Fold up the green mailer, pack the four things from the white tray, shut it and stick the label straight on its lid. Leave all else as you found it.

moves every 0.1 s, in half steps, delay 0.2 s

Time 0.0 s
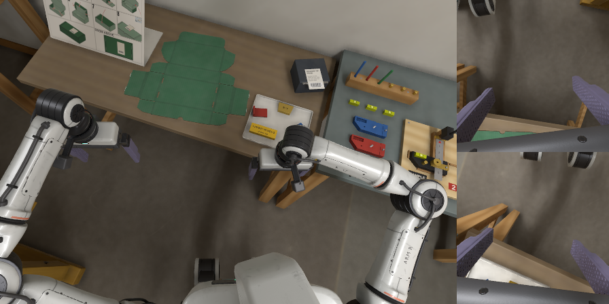C568 R543702311500600500400500499128e612646283 L428680315500600500400500499128e410623243

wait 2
L498500501501502502500
L494502502503504503500
L493502504506506504500
L489502506507510508500
L486502509509512509500
L485502511512516511500
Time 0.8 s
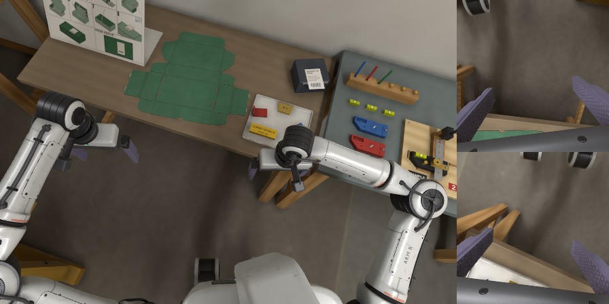C568 R543702311500600500400500499128e612646283 L426680316497600503400497503128e409623242

L483500512513520515500
L482498516514522516500
L481496519516524518500
L482494523520528521500e480512479
L487488525523532524500e480514477
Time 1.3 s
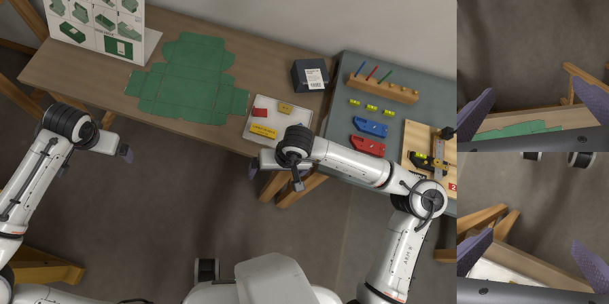C568 R543702311500600500400500499128e612646283 L422680320485598516404482520128e407623239

L492480528525536525500e483512474
L497474530527540529500e483514474
L505468534527542531500e481516475
L516458535530546534500
L526448534534548537500
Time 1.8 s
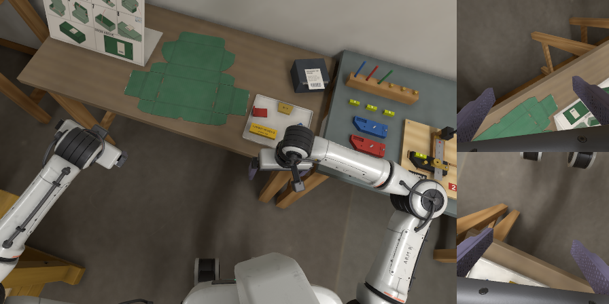C568 R543702311500600500400500499128e612646283 L419675328473585546423452542128e402627232

L539442529537552540500
L551436525538554544500
L561434520541558546500e478532465
L564442515540558544500e475540462
L551466513533550535500e477542468
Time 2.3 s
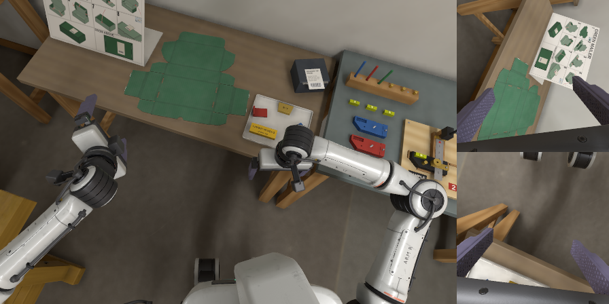C568 R543702311500600500400500499128e612646283 L430659336478552583474415546128e397633224

L526496515522538522500e480540473
L506516517512528511500e484536478
L495526516508522504500e485536482
L491532516506520500500e489534485
L492536515506520500500e489534487
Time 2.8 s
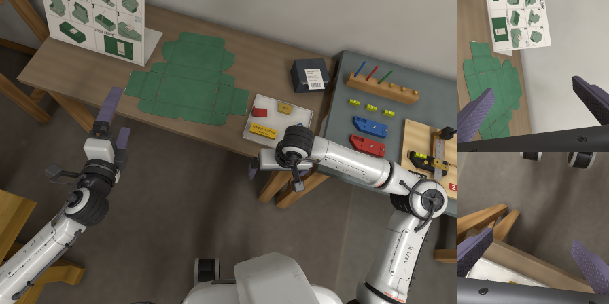C568 R543702311500600500400500499128e612646283 L438656340504528596511405528128e391643216

L496538514506520500500e489536491
L501536510509522501500e491534492
L507530508513522500500
L513518506519524500500
L525502504525526500500
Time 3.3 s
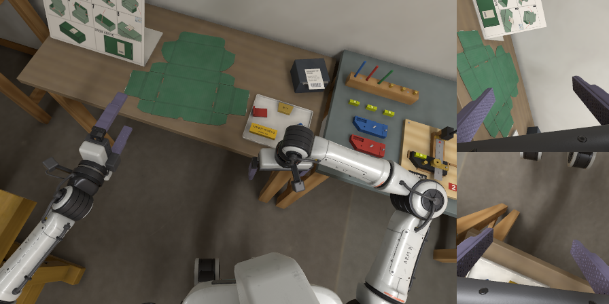C568 R543702311500600500400500499128e612646283 L438665344524521595516403517128e388653213

L539480502532528500500
L554464499537530503500
L567454492540534506500
Re500502500 L580450486540536508500e502550544
L590454478539536510500e503542552
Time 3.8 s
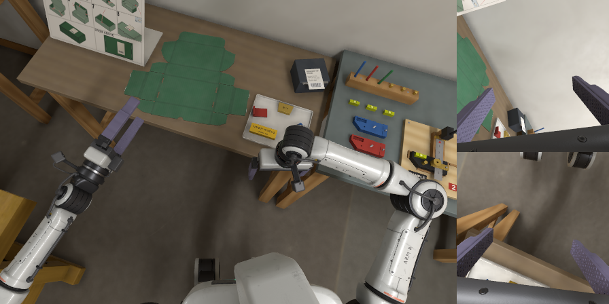C568 R543702311500600500400500499128e612646283 L448661344549494587518403483128e386666215

L601458468538538513500e506530557
L607472460537540517500e510518560
L610480451537542521500e515512564
L610494444534542527500e518502566
L607510441533542529500e520492565
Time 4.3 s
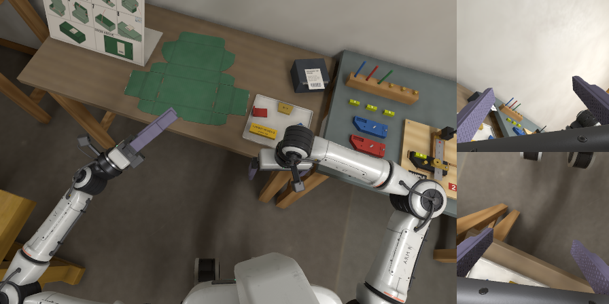C568 R543702311500600500400500499128e612646283 L476650336579475557516419443128e388676230

L601522437532542533500e521480563
L590534436530542539500e522470558
L578546438528540541500e525466557
Re500498500 L565558442527536544500e527458550
L548566448526534546500e527454544
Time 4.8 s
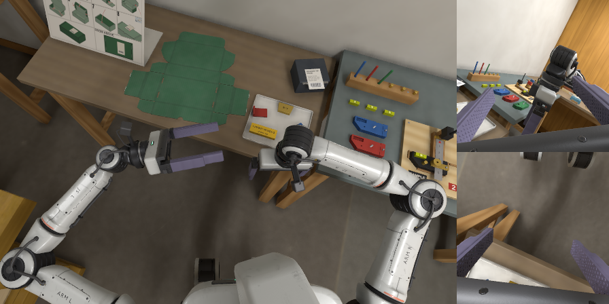C568 R543702311500600500400500499128e612646283 L503656319599493514508446416128e393673248

L530570458525532549500e530448540
L514572466523530549500e530440532
L496572476521526550500e530442526
L480568485519522551500e530442521
L468562494517518551500e531442517
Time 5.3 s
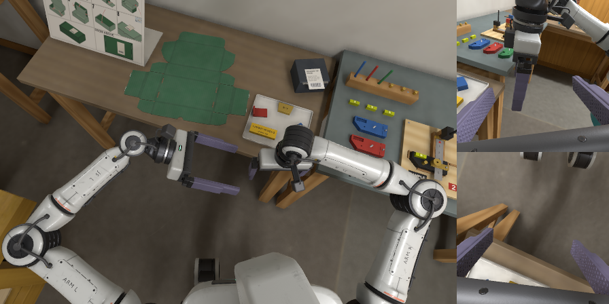C568 R543702311500600500400500499128e612646283 L513675307592538486499469405128e401660259

L457554504517516551500e531442511
L448546509517514551500e532442506
L441534513516510547500e530444503
L436524517513506546500e526448496
L433516520513504544500e525452494
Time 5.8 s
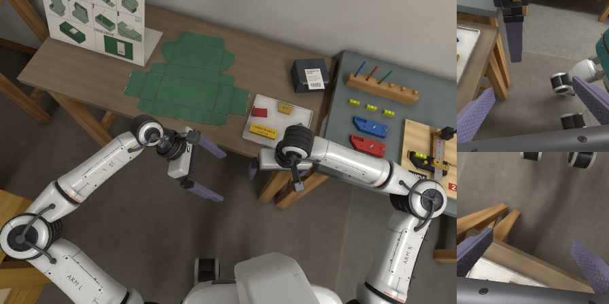C568 R543702311500600500400500499128e612646283 L502690307560578484494484402128e409644263

L433508520511502540500e525456492
L435498520510500537500e522460490
L441492518511498534500e520464489
L444490516510498530500e518466490
L449488513507498527500e518472490
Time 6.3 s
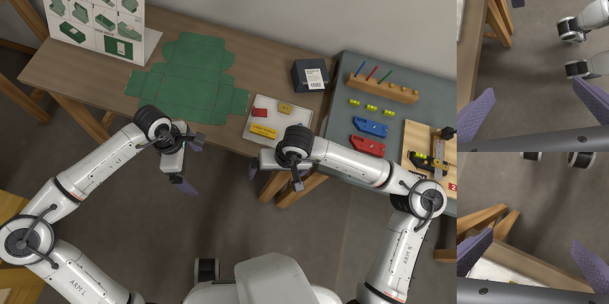C568 R543702311500600500400500499128e612646283 L483692312526596492497493400128e416631261

L457486510505498521500e516476492
L465488510504498518500e512480492
L471490508505498515500
L479492505504498511500
L488494502
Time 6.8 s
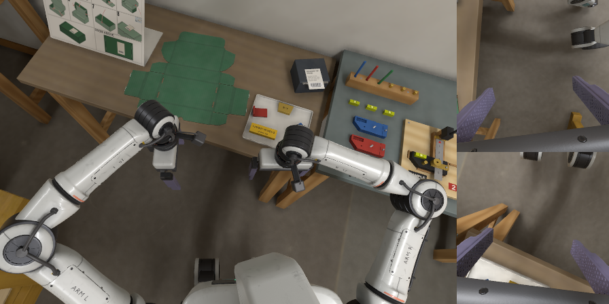C568 R543702311500600500400500499128e612646283 L471689315504600499500499400128e420624259

L496496501501500502500
hold
L500500500
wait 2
B500500504
B500500513
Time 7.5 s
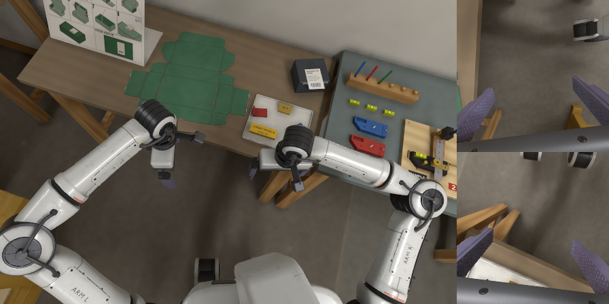C568 R543702311500600500400500499128e612646283 L469688316500600500501500400128e421623258

B500500525
B500500536
R498500501 L497500499 B500500546
B500500555
R497500499 B500500563
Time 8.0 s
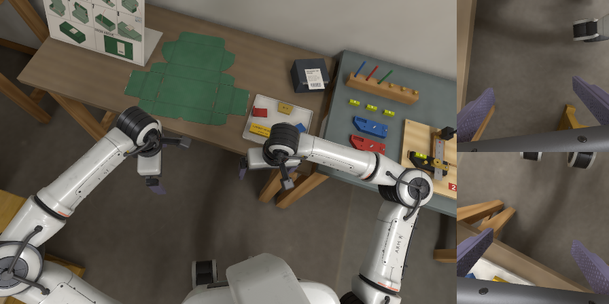C568 R534702312500600500400500490128e606646290 L459688310500600500509500400128e417623250

B500500569
B500500573
L499500498 B500500575
B500500575
B500500574
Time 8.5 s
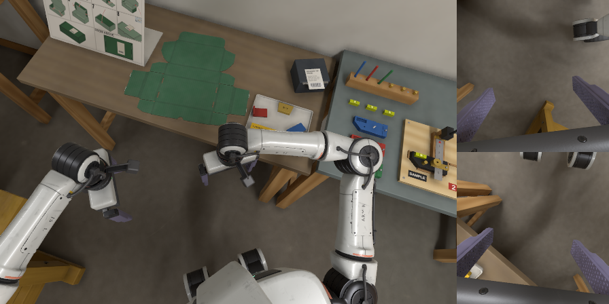C568 R505702311500600500406500465128e582646307 L433688290500600500535500406128e408623222

B500500571
B500500565
B500500559
L501500502 B500500551
B500500541
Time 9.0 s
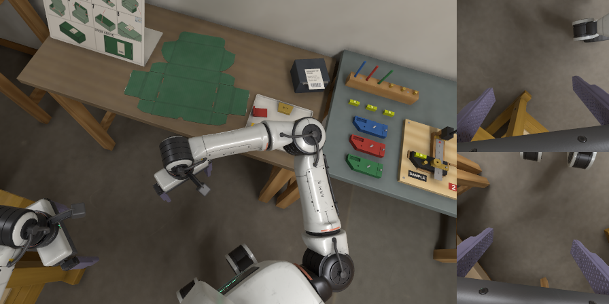C568 R476702302500600500419500441128e551646319 L413688262500600501559500419128e407623189

B500500531
R501500502 B500500520
L501500502 B500500508
R503500501 B504500501
B512500499
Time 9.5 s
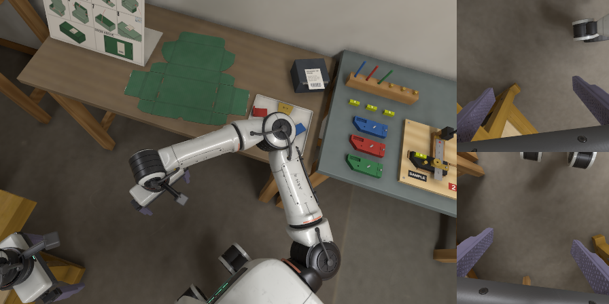C568 R464702295500600500428500431128e533646322 L406688247500600501569500427128e410623172

B521500500
L499502503 B530500500
B538500501
B546500501
B552500501
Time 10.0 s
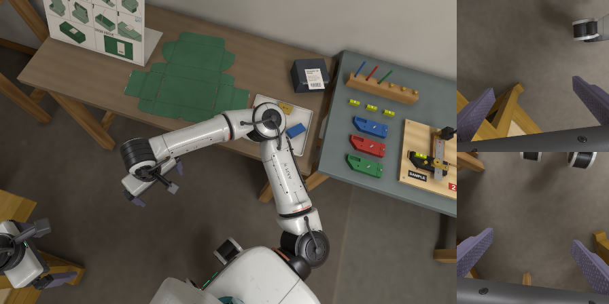C568 R457702303500600500427500431128e528646328 L399688255500600500568500427128e405623179

B557500500
B561500500
B565500501
B567500501
B567500500
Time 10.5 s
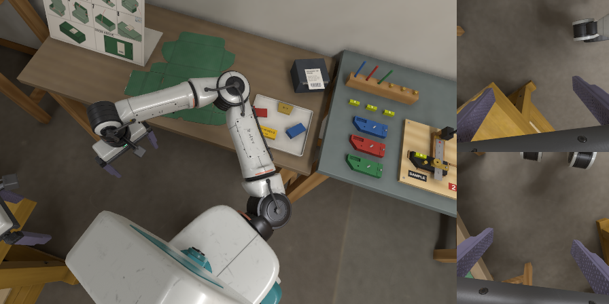C568 R435702325500600500428500431128e507646350 L377688278500600500569500427128e384623200

B567500500
R500500500 B565500501
B563500501
B559500501
B554500500
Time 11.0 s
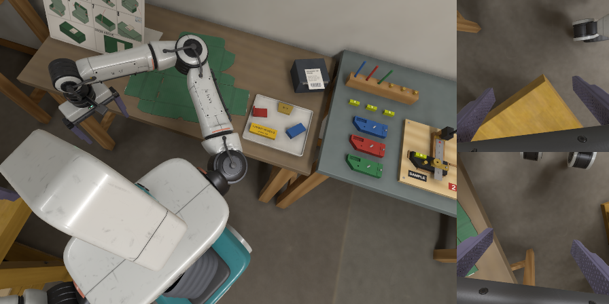C568 R409702352500600500428500431128e481646377 L351688305500600500569500427128e358623227

B547500500
B540500500
B533500501
B525500501
B516500500
